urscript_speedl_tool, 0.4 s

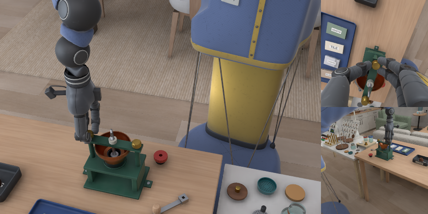R -200 743 724, 0 100 0, 5 0 100, 14, tips 0 -18 176, 15 18 178, -15 18 178. Camera 925, 0 67 74, 100 0 0

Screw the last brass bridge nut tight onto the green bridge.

speedl(in_tool([0.006, 0.003, 0.000, 0.00, 0.00, 1.86]), a=5)
rq_move(255)
set_thumb([0.000, 0.000, 0.000])
set_index([0.000, 0.000, 0.000])
set_middle([0.000, 0.000, 0.000])
